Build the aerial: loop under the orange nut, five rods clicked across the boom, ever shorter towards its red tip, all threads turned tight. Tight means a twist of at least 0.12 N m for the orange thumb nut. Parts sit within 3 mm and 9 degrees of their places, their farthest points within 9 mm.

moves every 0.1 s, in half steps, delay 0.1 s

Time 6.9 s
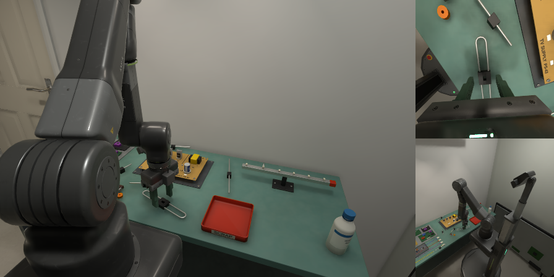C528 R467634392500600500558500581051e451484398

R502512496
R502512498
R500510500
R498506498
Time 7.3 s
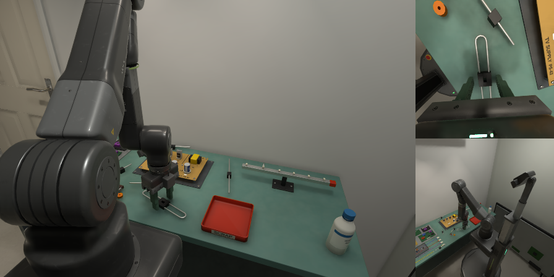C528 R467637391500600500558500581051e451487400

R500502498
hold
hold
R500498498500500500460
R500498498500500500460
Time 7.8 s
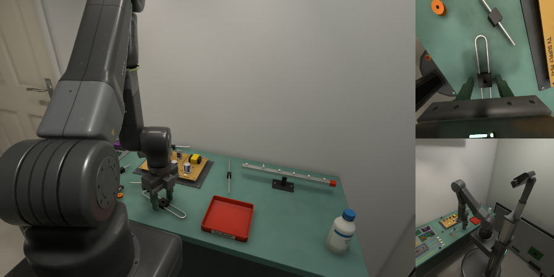C528 R467638391500600500558500581051e451488401

R500500498500500500460
R500500498500500500462
hold
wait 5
R500486500
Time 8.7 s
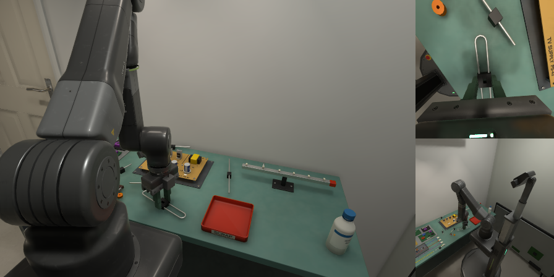C528 R467637391500600500558500581029e451488401

R502470500500502500500
R514454503500510500500
R529442508500518500500
R549438517500528500500
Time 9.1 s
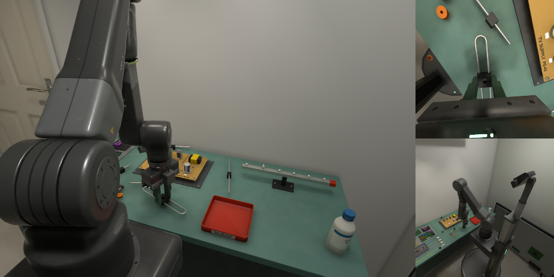C528 R468632392500600500561500579029e452482396

R568442524500534500500
R580452529500536500500
R584460531500538500500
R586468533500538498500
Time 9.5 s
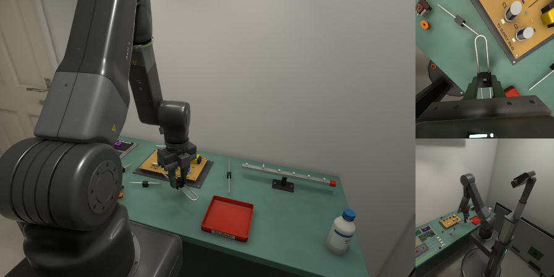C528 R482619397499600500578501562029e464471384

R588474533500536498500
R590480535500536500500
R590484535500538500500
R590486533500538498500
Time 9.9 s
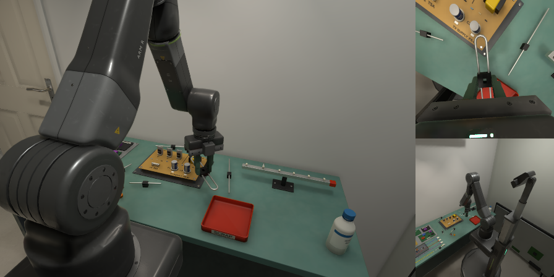C528 R502613405499600500593501537029e475470379

R590488533500536498500
R590492535500536498500
R590498535500538500500
R590500535502538500500
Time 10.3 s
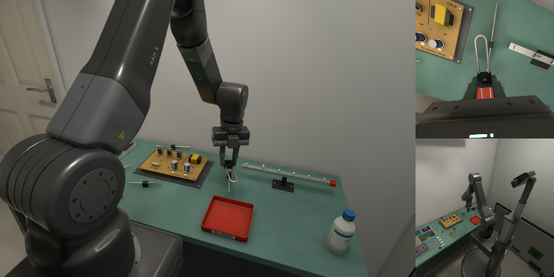C528 R522611412500600499600501510029e486474379

R590502535502536498500
R584504531500534498500
R576506528500530500500
R564508524500522500500
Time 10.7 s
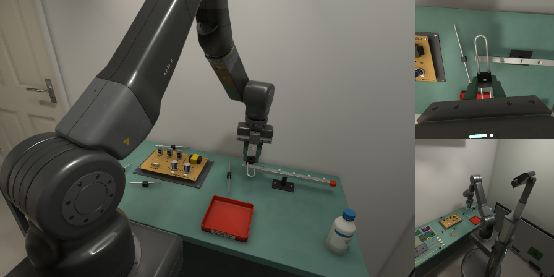C528 R542612420499600500598500482029e497482382

R547510519500512498500
R527514510
R510516503
R502510500502502500500
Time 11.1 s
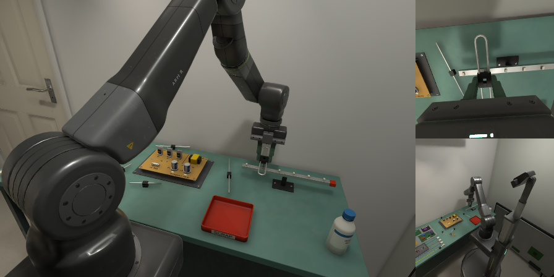C528 R553615424500600499596500471029e503489385

hold
R498498498500500500500
hold
hold
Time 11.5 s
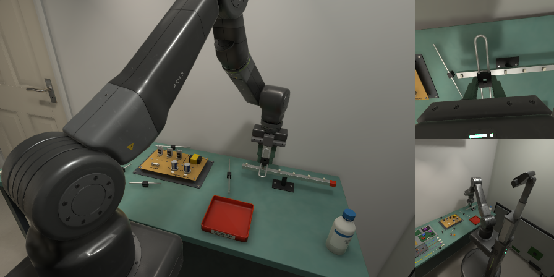C528 R553616425500600500595500470029e504490385

hold
hold
hold
R496496500
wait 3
R498498500
R496500502
R496506500
